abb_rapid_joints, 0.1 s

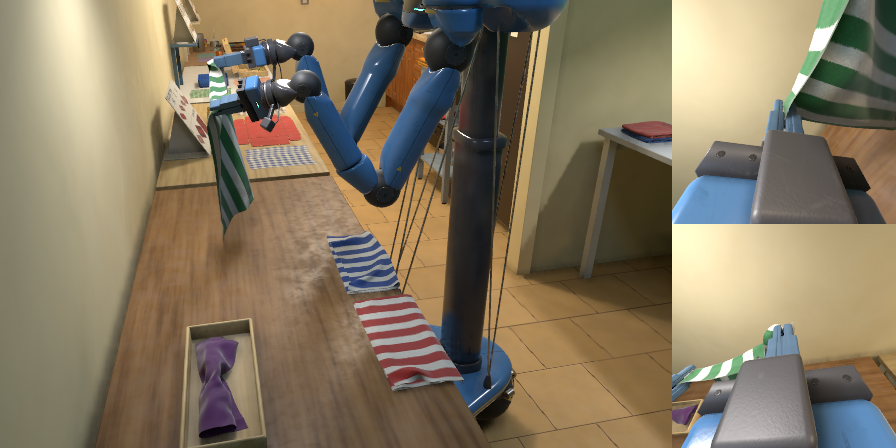R joints -22 27 136 -22 -82 6, 604 -93 1306, 99 0 -13, 0 -100 0, 2. L joints -5 19 133 14 -76 -70, 620 118 1232, 92 -31 -23, -34 -36 -87, 6. Torso joints 688. Base. Camera 602 1481 1540, -17 -89 -42, -98 20 -2
T_ROB_R: MoveAbsJ [-22.1,26.8,135.8,-22.1,-81.5,6.5], vmax, fine, tool0;
T_ROB_R: g_MoveTo 2.4;
T_ROB_L: MoveAbsJ [-5.0,19.0,132.9,13.5,-75.8,-69.7], vmax, fine, tool0;
T_ROB_L: g_MoveTo 6.0;
Set_torso [687.6];
Set_base [0.0,0.0,0.0];

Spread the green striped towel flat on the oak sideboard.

T_ROB_R: MoveAbsJ [-21.0,26.3,136.1,-21.2,-81.2,6.3], vmax, fine, tool0;
T_ROB_R: g_MoveTo 2.1;
T_ROB_L: MoveAbsJ [-8.1,20.4,134.8,5.2,-78.1,-72.7], vmax, fine, tool0;
T_ROB_L: g_MoveTo 0.0;
